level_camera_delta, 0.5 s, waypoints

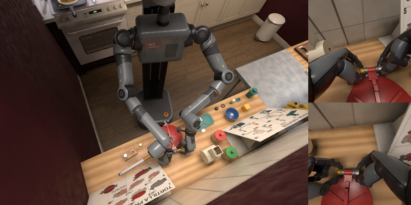R 134 1033 176, 43 71 56, -3 63 -78, 4, tips 16 34 122, 25 64 124, 6 45 63, -14 43 56. L 206 1033 195, -43 89 -13, -51 -12 85, 4, tips 16 -32 123, 25 -61 125, 6 -44 66, -13 -40 58. Base. Camera 1070, 3 89 45, 100 -4 0

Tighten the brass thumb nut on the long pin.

R499499500509500504496t502511496i499487496m500500500r500499501 L499502501488500497496t502485495i498517494m500499498r500497498 B500500500
